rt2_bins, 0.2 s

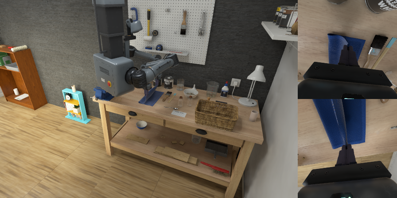R 335 17 977, 0 -1 -100, 39 -92 1, 4. L 587 124 976, 0 0 -100, 39 -92 0, 4. Base. Camera -690 -1139 1812, 59 64 -50, 74 -67 0

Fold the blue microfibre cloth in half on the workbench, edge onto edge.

0 128 127 126 128 128 128 255 129 127 126 128 128 128 255 128 128 128
